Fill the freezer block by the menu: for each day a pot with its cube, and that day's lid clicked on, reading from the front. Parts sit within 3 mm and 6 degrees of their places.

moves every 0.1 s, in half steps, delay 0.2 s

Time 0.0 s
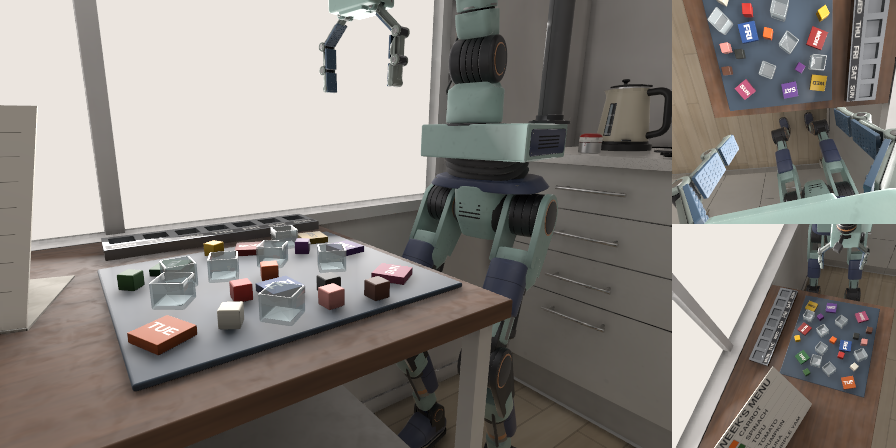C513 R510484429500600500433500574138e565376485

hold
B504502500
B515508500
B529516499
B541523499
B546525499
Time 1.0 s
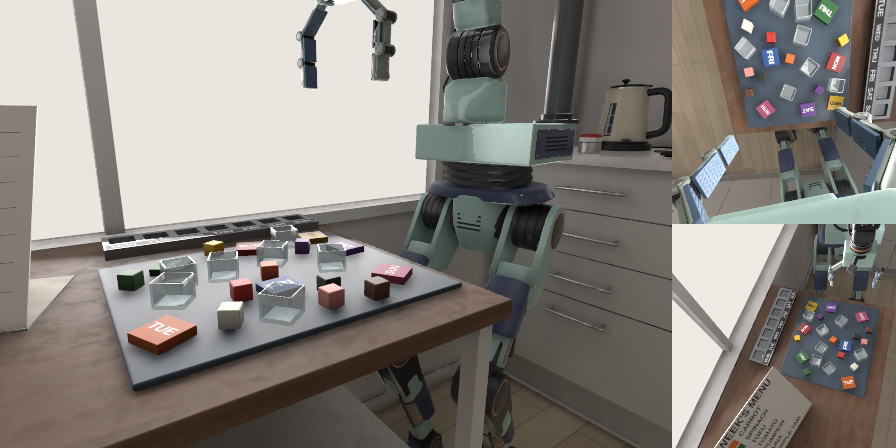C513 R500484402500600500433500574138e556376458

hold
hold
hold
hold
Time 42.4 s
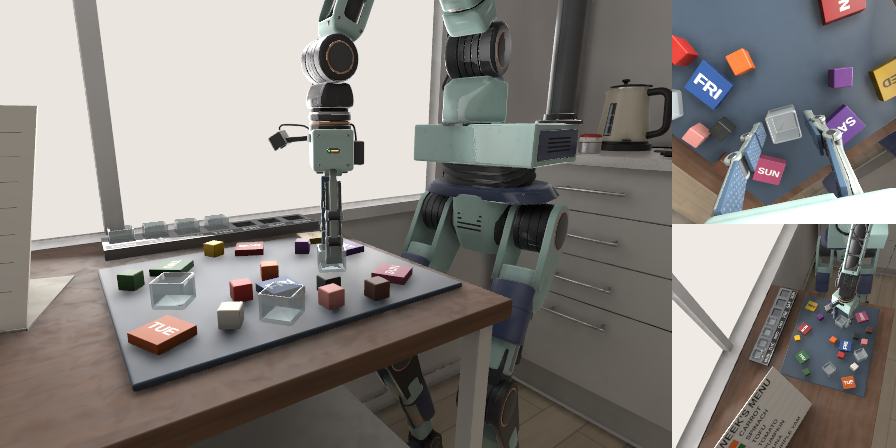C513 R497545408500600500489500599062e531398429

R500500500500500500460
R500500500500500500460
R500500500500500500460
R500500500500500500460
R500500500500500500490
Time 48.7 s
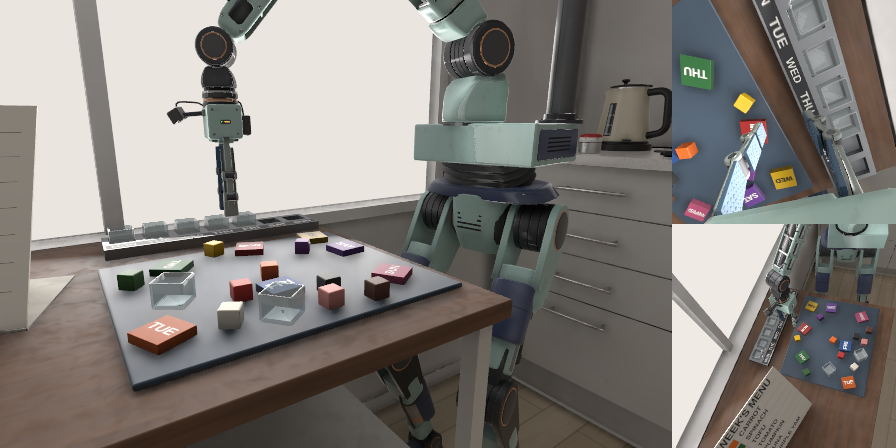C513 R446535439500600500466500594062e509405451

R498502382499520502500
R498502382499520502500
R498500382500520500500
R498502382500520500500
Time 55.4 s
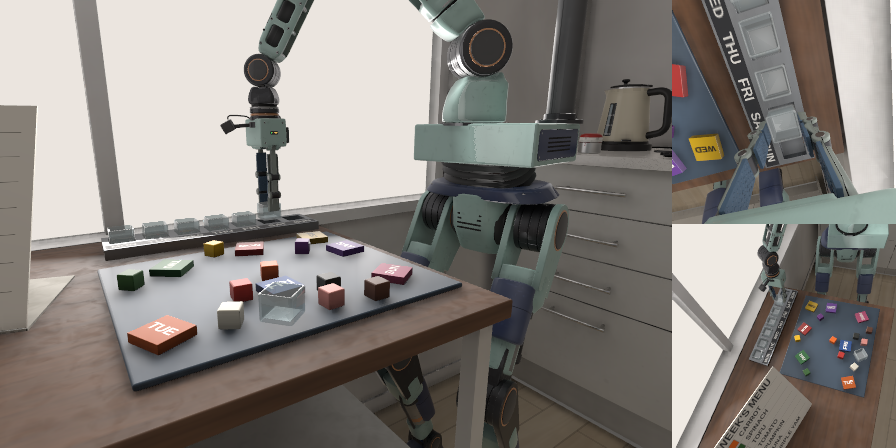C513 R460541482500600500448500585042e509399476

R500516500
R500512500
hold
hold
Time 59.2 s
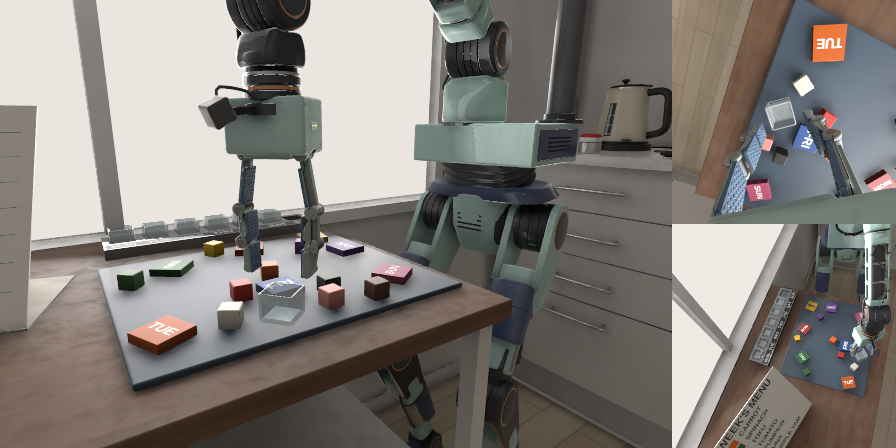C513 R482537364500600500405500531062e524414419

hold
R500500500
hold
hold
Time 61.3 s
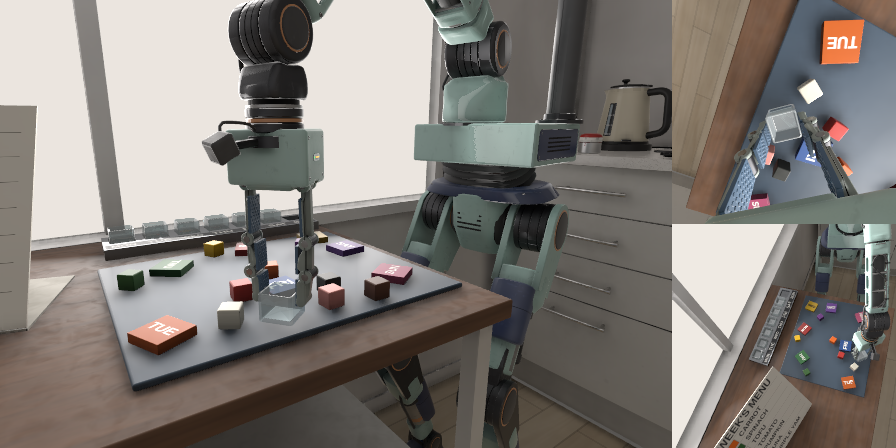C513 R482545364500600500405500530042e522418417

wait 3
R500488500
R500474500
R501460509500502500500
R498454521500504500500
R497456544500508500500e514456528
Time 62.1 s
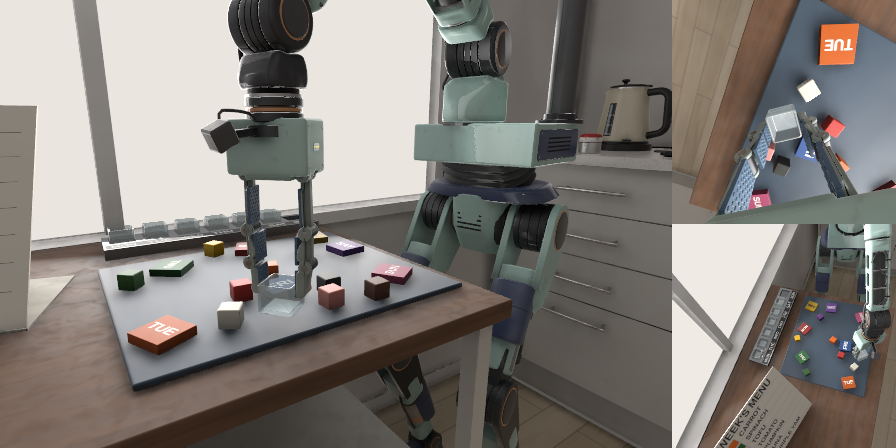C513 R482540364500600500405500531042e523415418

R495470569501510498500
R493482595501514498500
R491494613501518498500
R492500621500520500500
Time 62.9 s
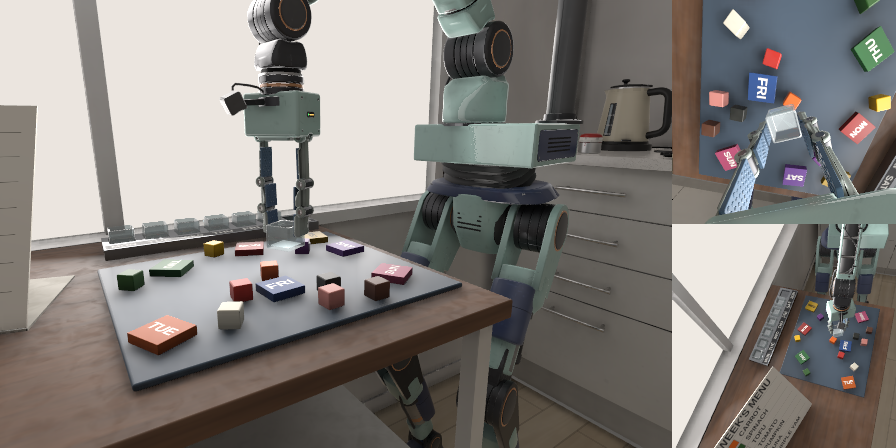C513 R479533406499600500414500552042e525396440

R491500618501518498500
R490500622503520499500
R490498622502520501500
R492500621502520501500
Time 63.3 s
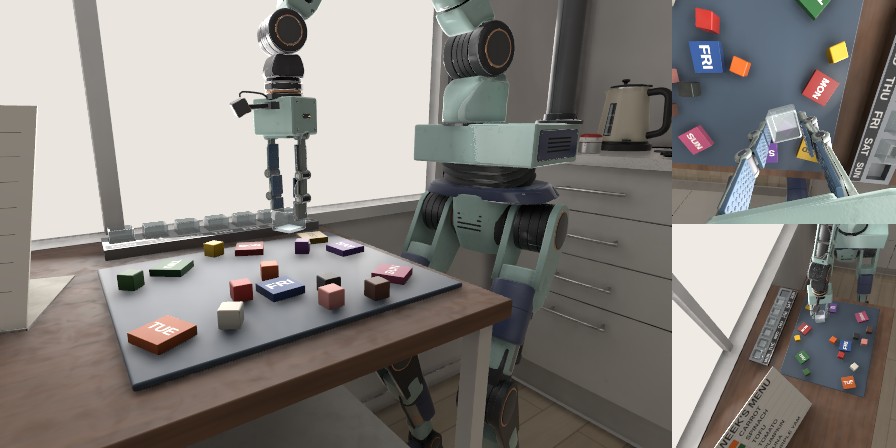C513 R477533432500600500423500564042e524392452

R492500622501520498500
R491500620501518498500
R490500622502520501500
R492500616502520501500
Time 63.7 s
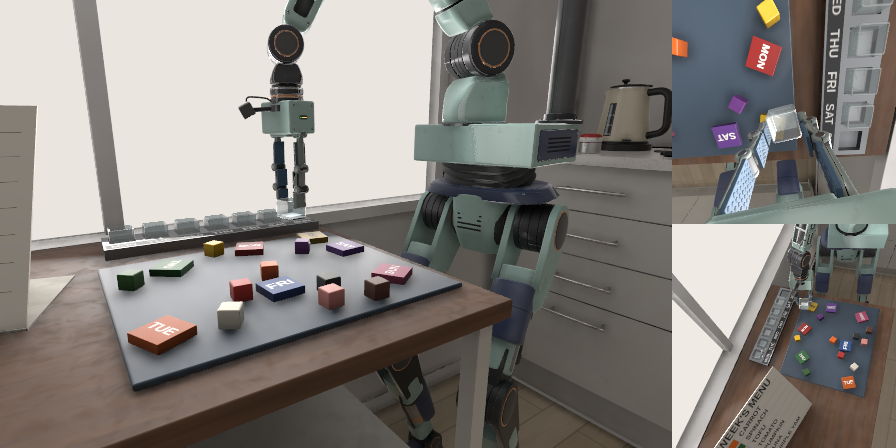C513 R475533459500600500433501574042e522389465

R493502614500518500500
R494508597500514500500
R494514576502512501500
R495516548503508499500
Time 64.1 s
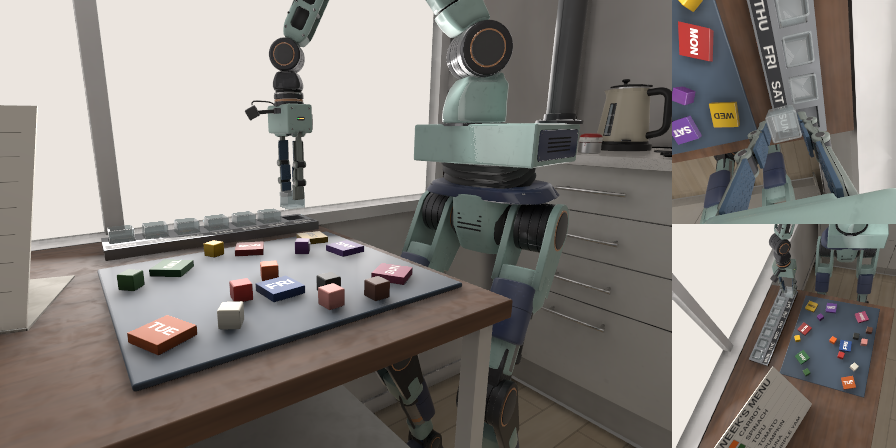C513 R474534484500600499444501583042e520390478

R499516523503504499500
R501512509502502501500
R500508500
hold
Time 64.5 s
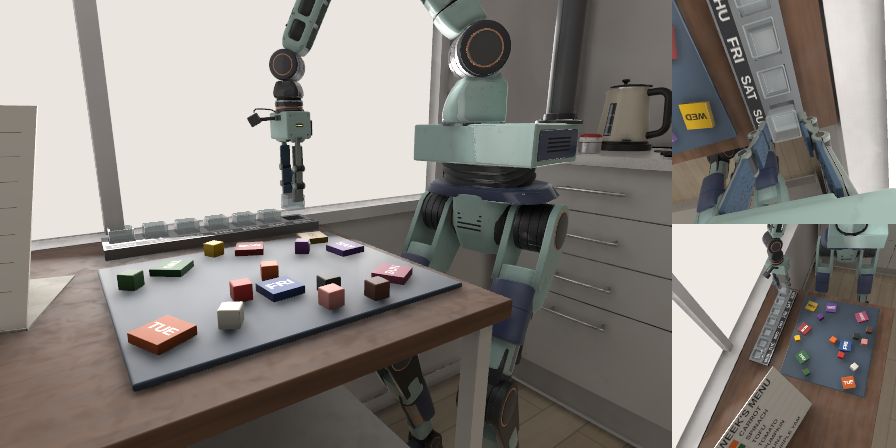C513 R474537491500600500447500585042e517392481

hold
R500500500
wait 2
R502508501
R502514501
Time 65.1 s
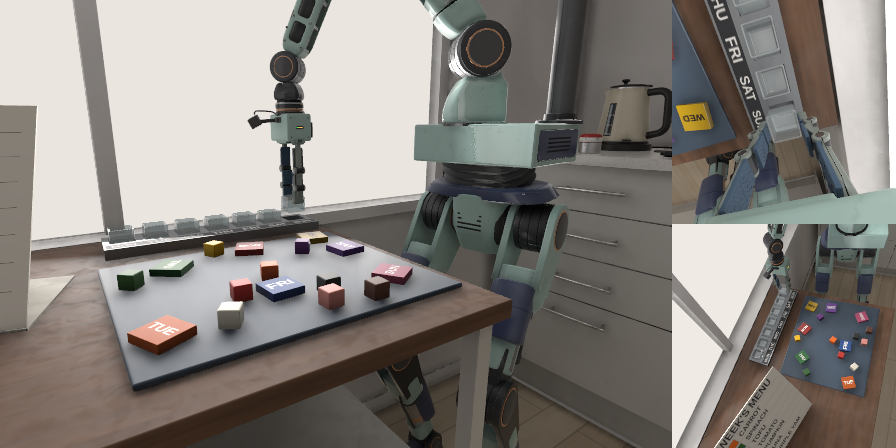C513 R473537490500600501448500585042e517393480

R500518500
R500522500
R500522500
R500518500
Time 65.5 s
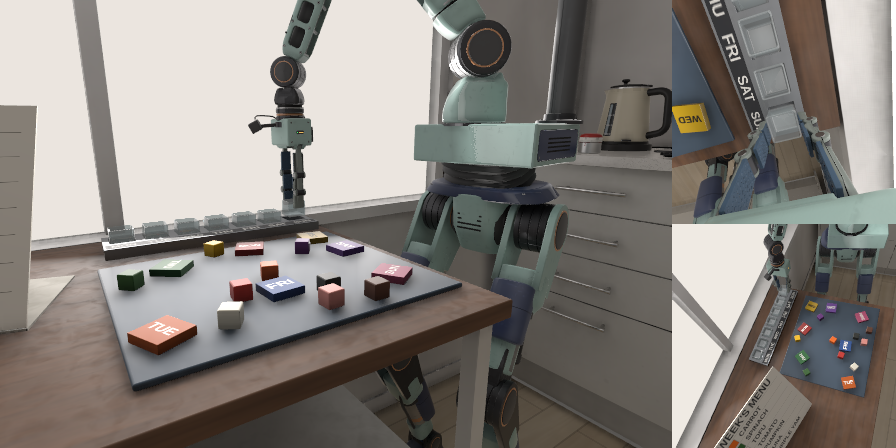C513 R474541491500600501448500585042e514395481

R502514501
R500510500
hold
R500502500
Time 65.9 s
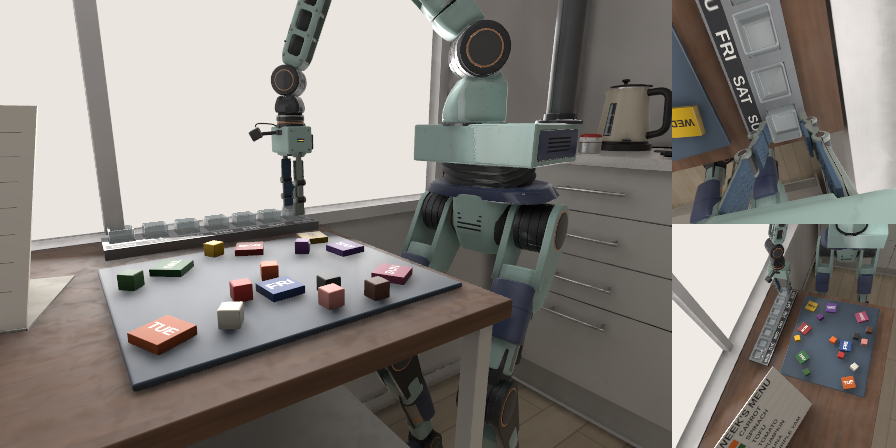C513 R474545491500600500448500585042e512397482

hold
hold
R500502500500500500513
hold
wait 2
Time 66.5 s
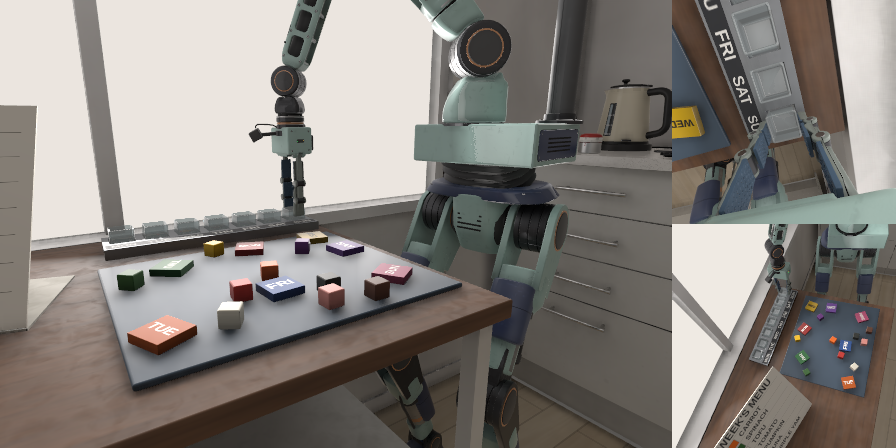C513 R473545491500600500448500585049e512397482

hold
hold
R500488500
R500476500
R500468496500498500500
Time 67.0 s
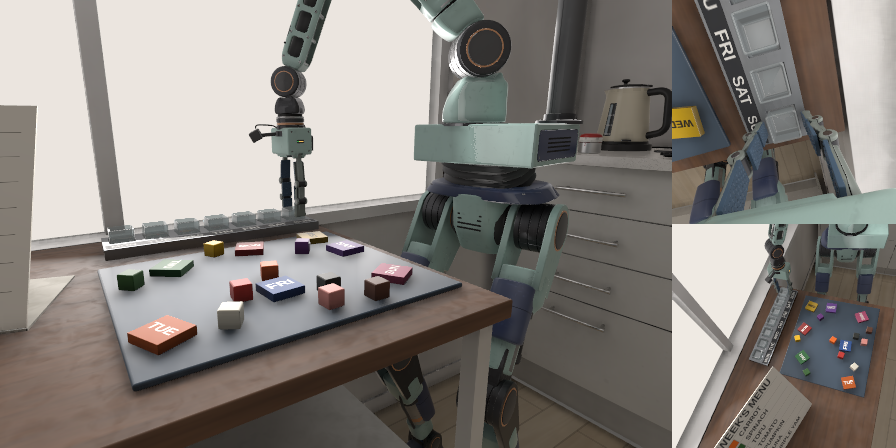C513 R474545491500600500447500585056e513397482

R500466485499494502482
R499474461498486504500
R501486435497476503500
R501496405494462504500
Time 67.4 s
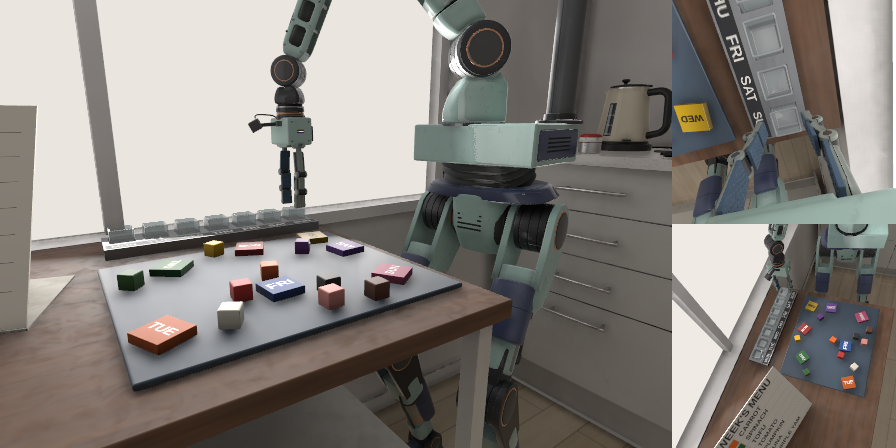C513 R474538488499600500445499583050e518392480

R500500383493454506500
R501500368493450506500
R501500368491450505500
R500500366489448506500
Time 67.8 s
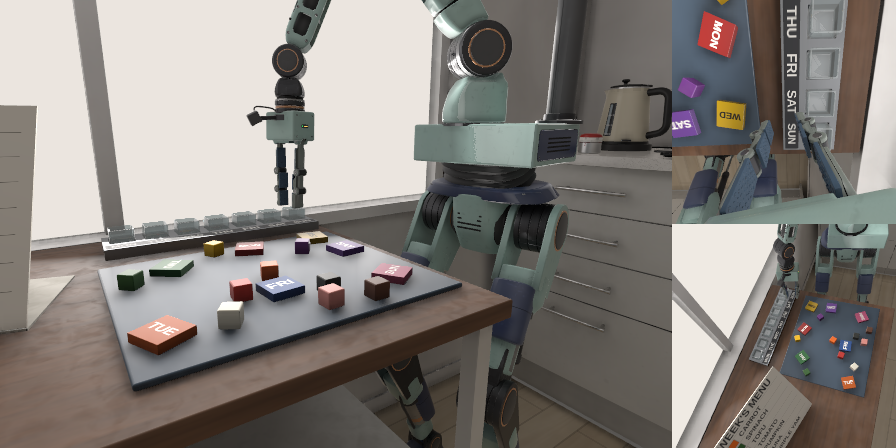C513 R474537466496600495422500563038e519391473

R499500369490448504500
R500500367488448503500
R500502367488448502500
R498504367488448502500
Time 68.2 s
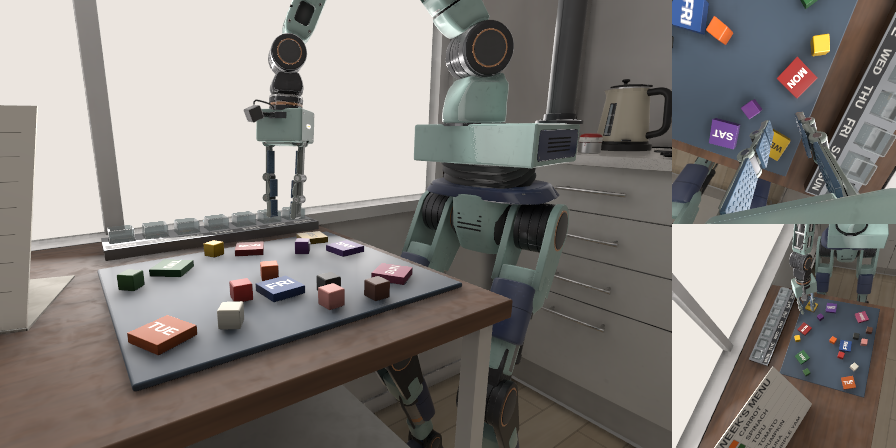C513 R474537436496599487404500528038e516394466

R497506368487450501500
R498508391489458500500
R499510415492466499500
R499508445494478500500
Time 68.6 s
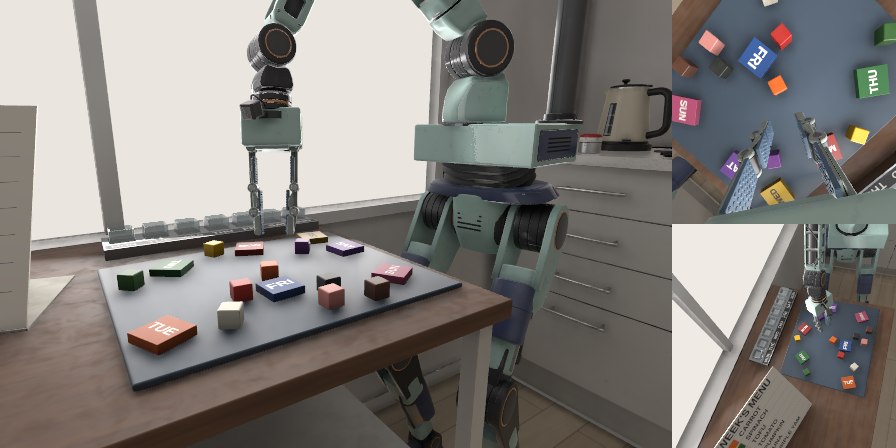C513 R473538407502598479401500489038e509402459

R497506471496490500500
R499502491
R501500498498500499500
R500500500
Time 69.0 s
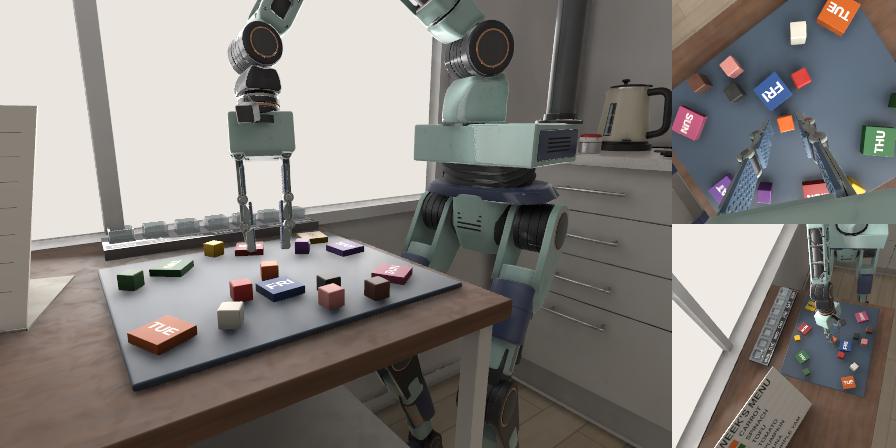C513 R473539397506597477403500475038e506406457

hold
hold
hold
R499506502
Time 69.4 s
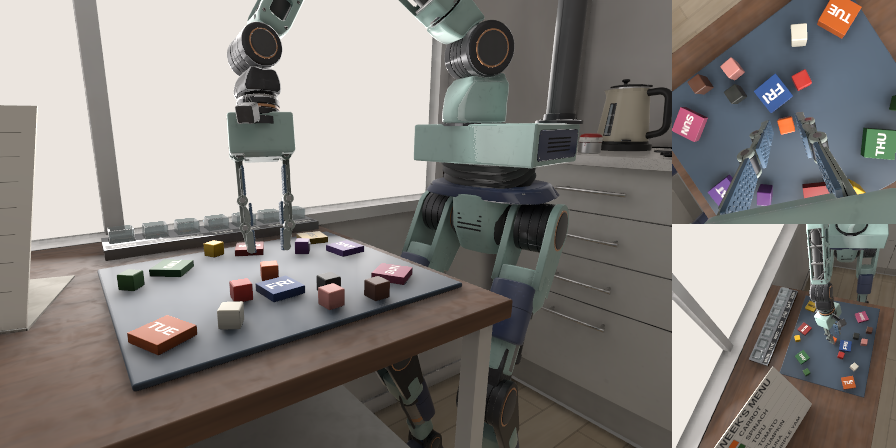C513 R473540397506597476403500475038e506406458

R499514502
R499520502
R500522500
R502520501
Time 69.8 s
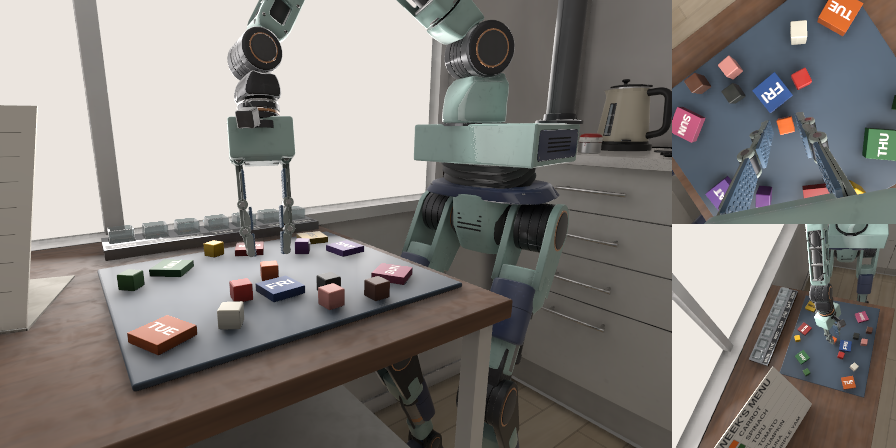C513 R473542397506597476403500475038e505408457

R500516500
hold
hold
hold
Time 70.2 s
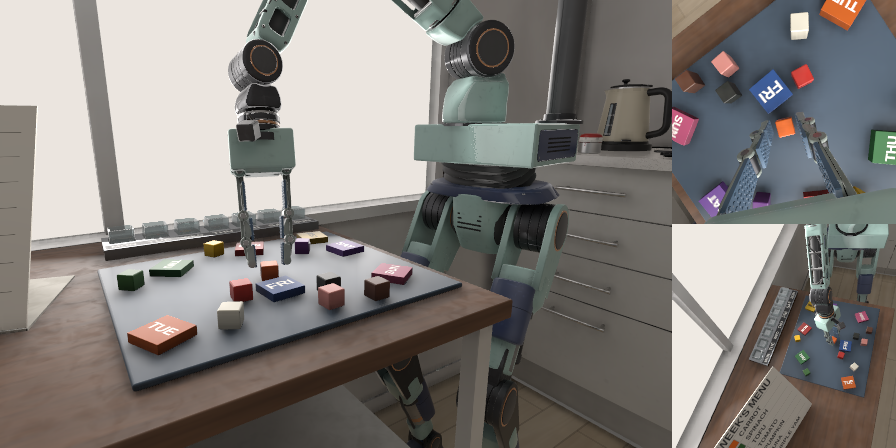C513 R473545397506597476403500475038e503410456

R502500501500500500462
hold
hold
hold
hold
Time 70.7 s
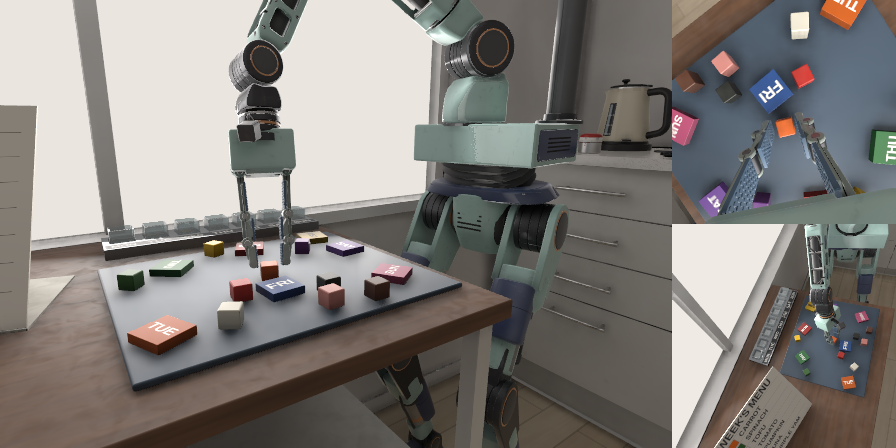C513 R473545397506597476403500475025e503410456

hold
hold
hold
R500488500
R497474501e515480500
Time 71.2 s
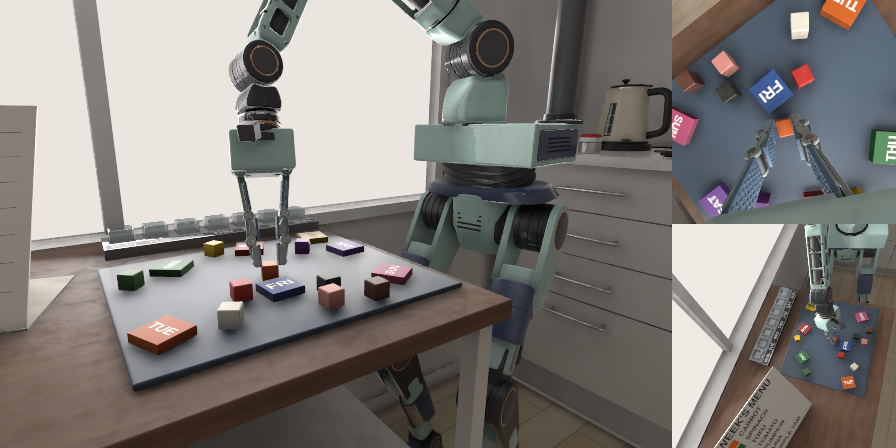C513 R473545397506597476403500475023e503410456

R489458506500504500500e520472504
R475448513500512500500e520470515
R452450527500522500500e514476523
R428458541500532500500
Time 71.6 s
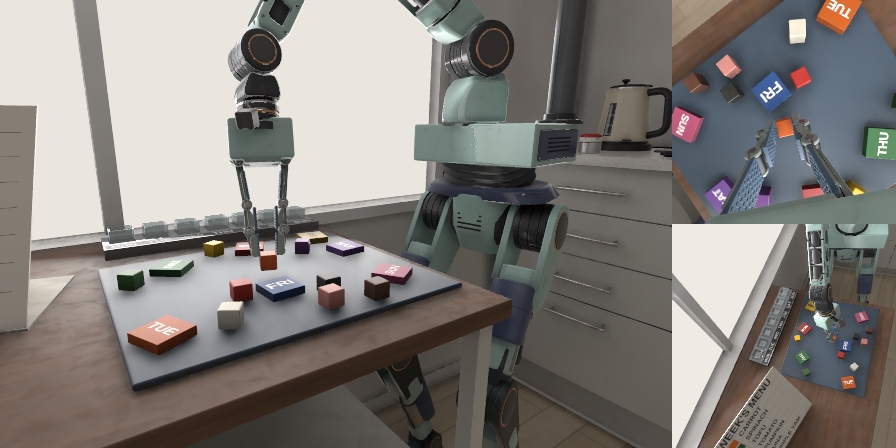C513 R472539398505597476403500478023e507404458

R412478550501540498500
R400492556500546500500
R398500557500548500500
R394500560502548501500
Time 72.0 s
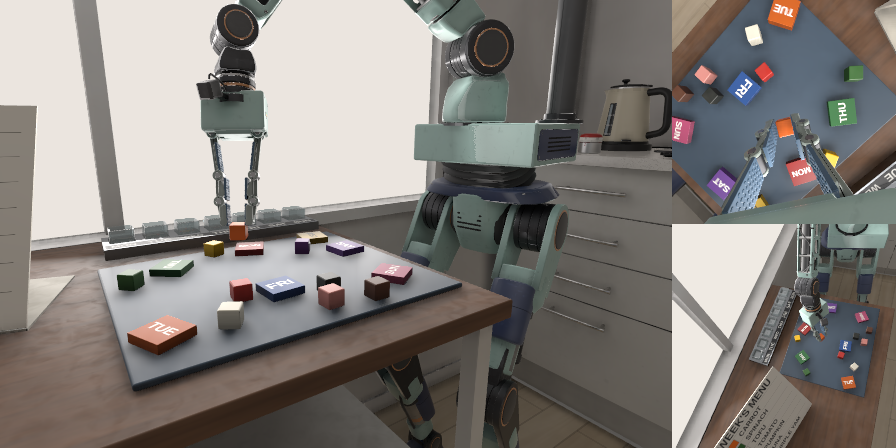C513 R455531407500597476400501504023e506404463

R397500559501548503500
R397502559501548503500
R397502559501548503500
R395502558499548502500
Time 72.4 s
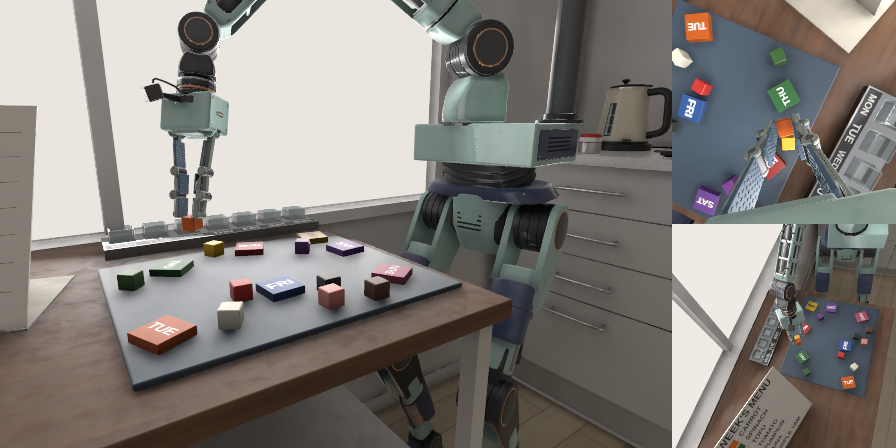C513 R432531421491597478408501540023e501411464

R395500558499548502500
R398502557502548501500
R410504549502542501500
R425508540501534503500
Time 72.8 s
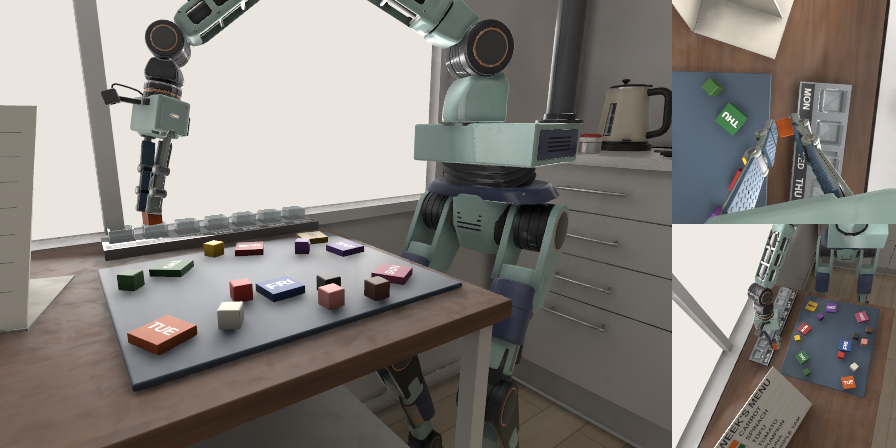C513 R409531433484597482429501570023e494422463

R449510528500524504500
R471510516501514503500
R487508505
R497504503500502500500
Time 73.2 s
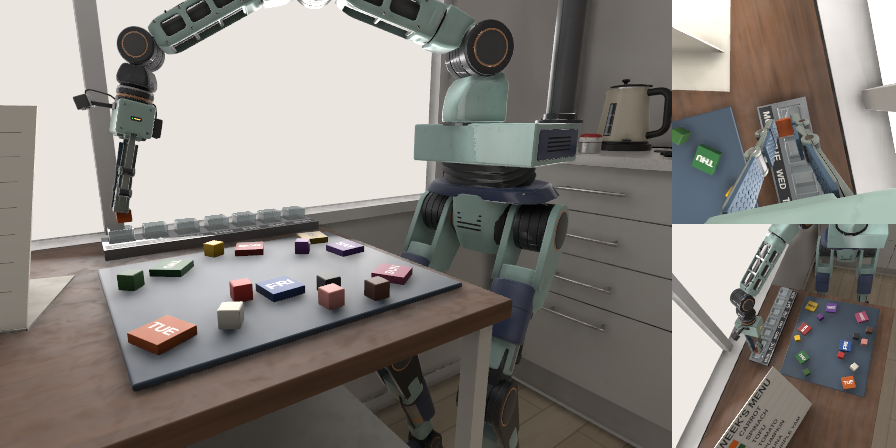C513 R395533441480597487446500584023e490433463

R499502502
R500500500
hold
hold
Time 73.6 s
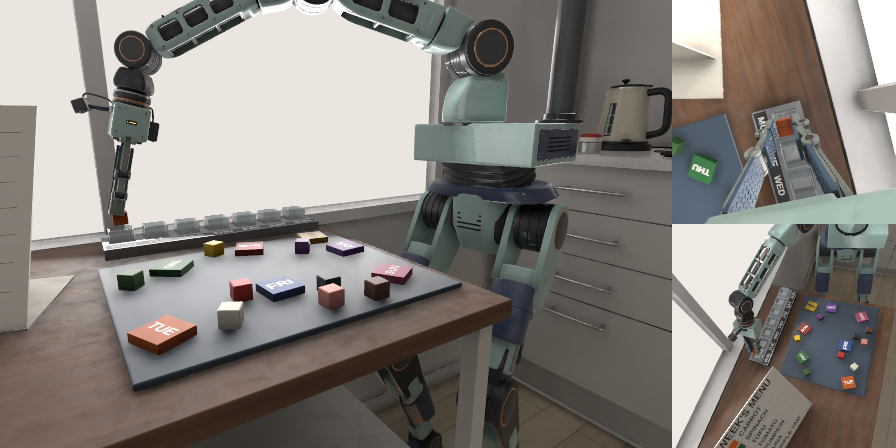C513 R394533442479597487448500585023e489434463

hold
R500508500
R499516497
R499522497
R501522498
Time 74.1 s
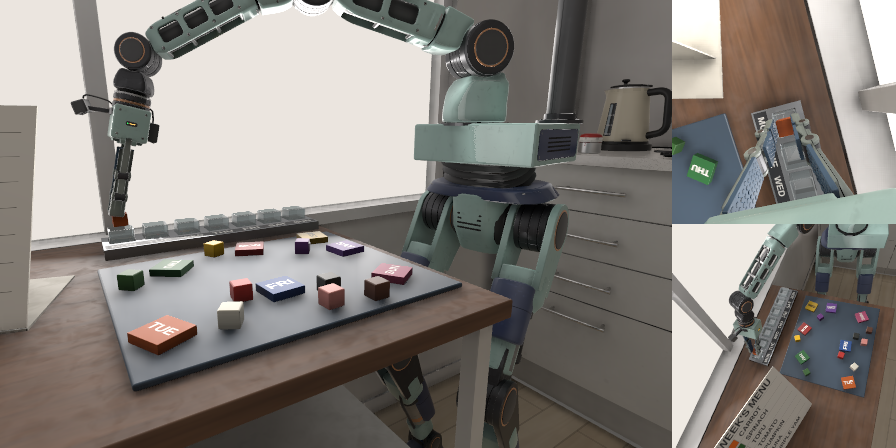C513 R394535441479597487448500585023e489435463

R500520500
R500514500
R500508500
hold
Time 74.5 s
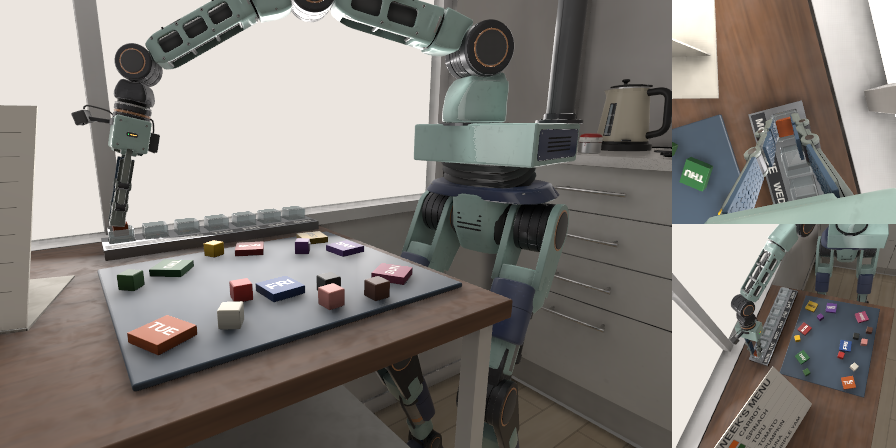C513 R394539441479597487448500585023e488438462

hold
R500500500500500500510
R500500500500500500508
hold
hold
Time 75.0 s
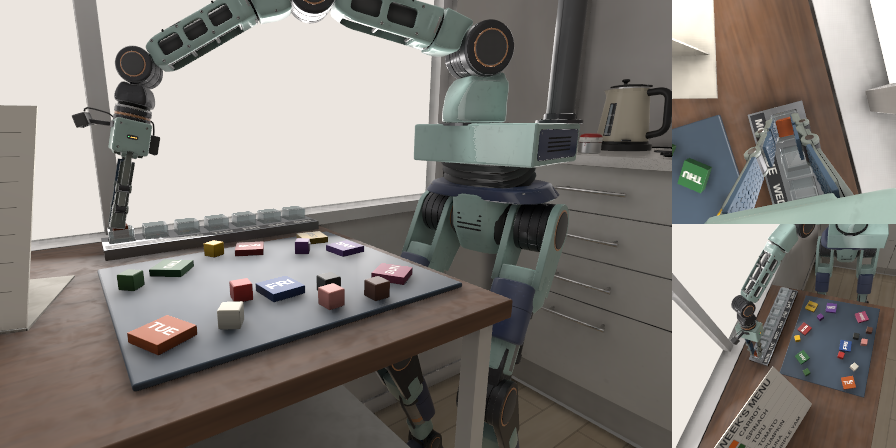C513 R394540441479597487448500585028e488438462

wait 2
R500494500500500500506
R501488498
R507486490500504500500
R514488478500510500500
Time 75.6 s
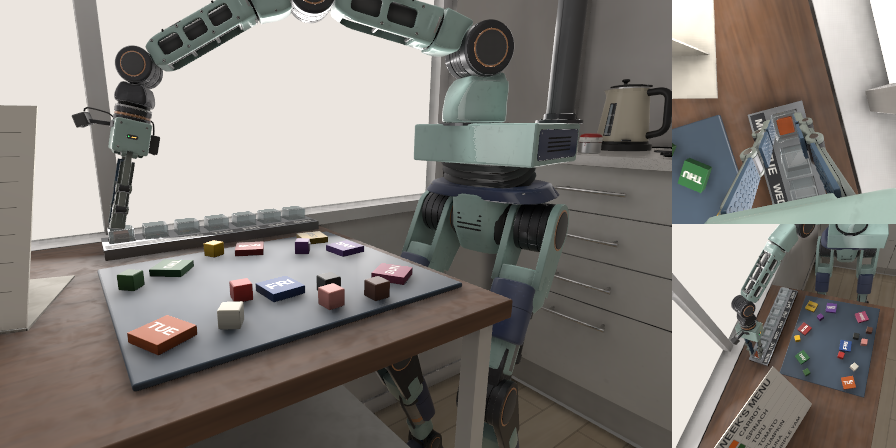C513 R394539441479597487448500585034e488437462

R527494453500518500500
R540500432502526501500
R550500413502532501500
R555498402500538500500
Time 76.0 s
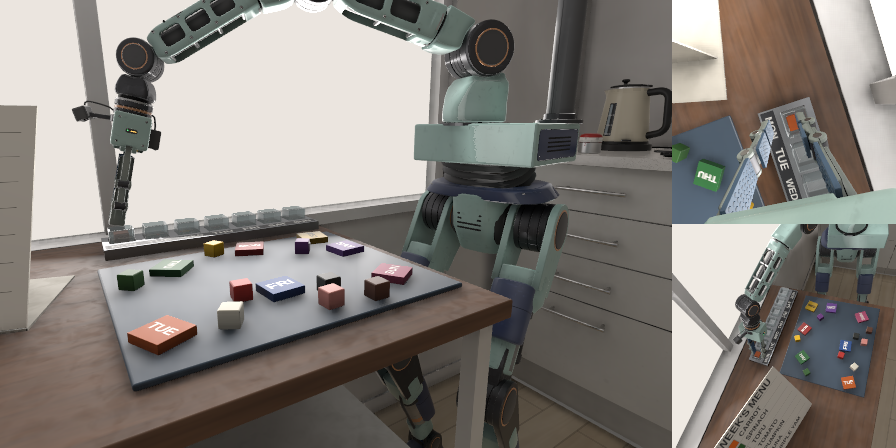C513 R398537433478597489457501590038e492431454

R557500400501540498500
R558502399503540499500
R556504398503540499500
R556506404501538498500
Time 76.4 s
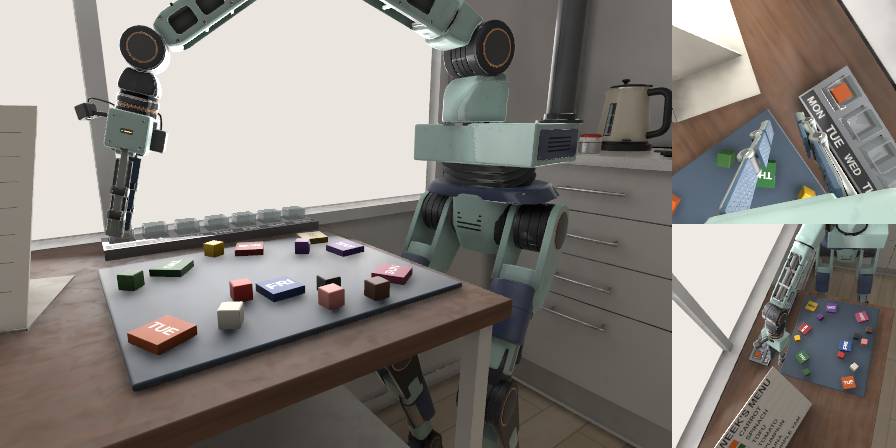C513 R410537412476597496484500599038e502427435

R545508419500532500500
R537510433500526500500
R525510456500516500500
R511506479500508500500
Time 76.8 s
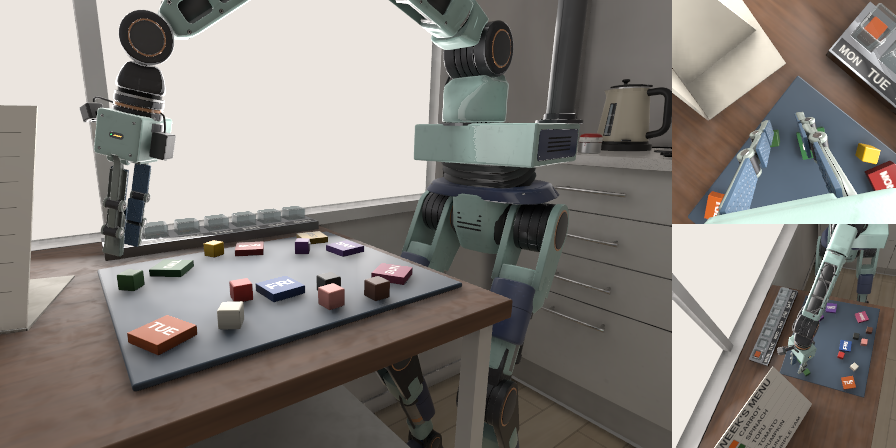C513 R421538392476597503511500599038e510431420

R503502493
hold
hold
hold
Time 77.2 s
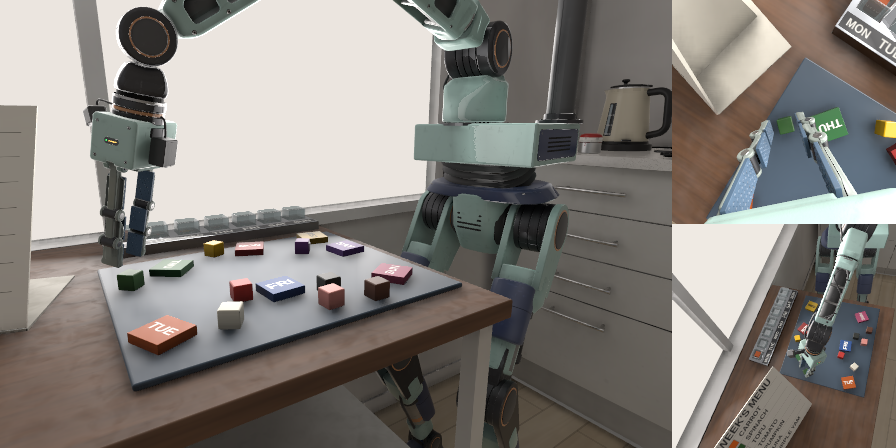C513 R424540388476597504517500599038e511433418

R499506502500502500500
R497514501
R498522499
R500524500
R500520500
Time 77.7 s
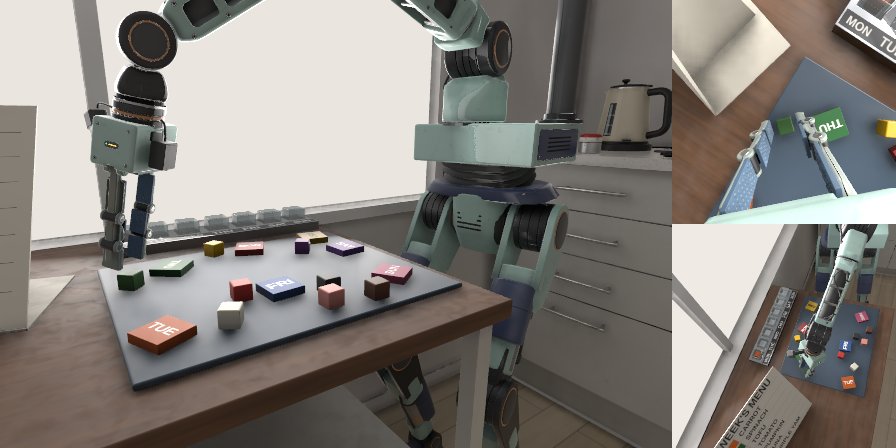C513 R423542388476597505518500598038e510435418

R500514500
hold
hold
hold
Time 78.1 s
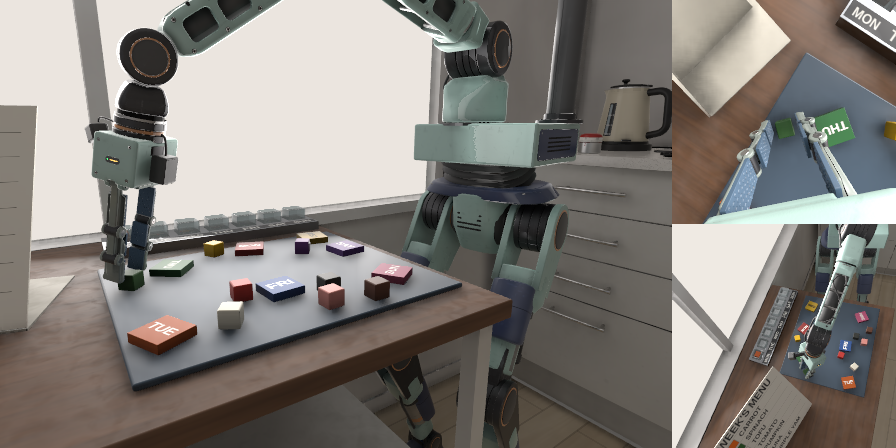C513 R424546388476597505518500598038e510437418

hold
R500500500500500500462
hold
hold
hold
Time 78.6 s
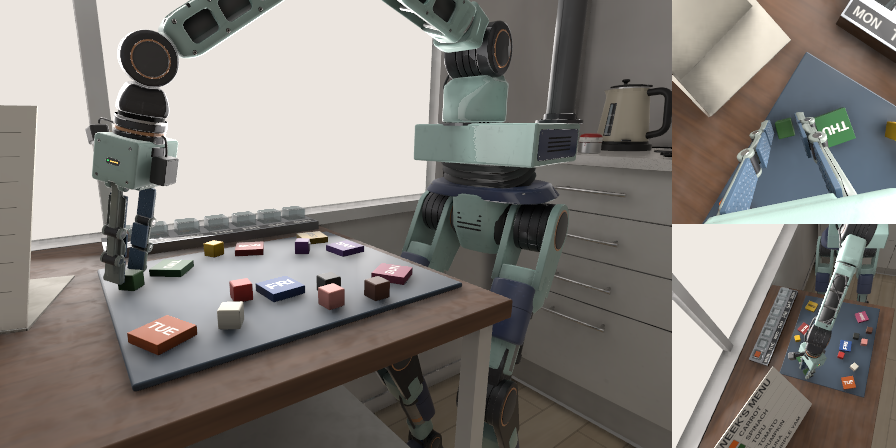C513 R424545388476597505518500598030e510436418

hold
hold
hold
hold
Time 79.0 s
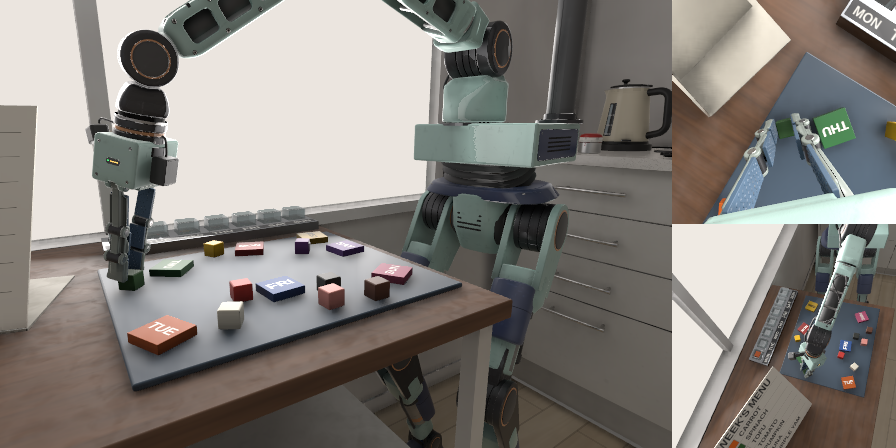C513 R424545388476597505518500598024e510436418

R500488500
R499474502
R495456511500496500500
R493448527500490500500
R486448553500482500500
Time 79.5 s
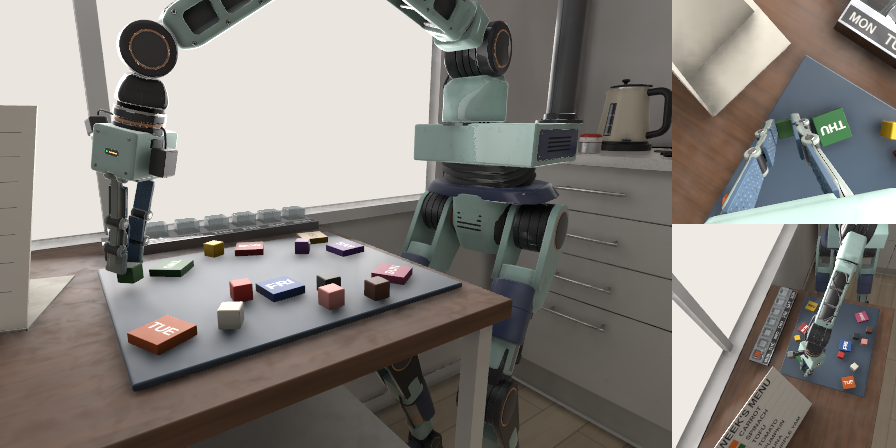C513 R423540389476597504516500599024e511433419

R480456578500474500500
R474474598499468497500
R471490605499464497500
R468498610500462500500
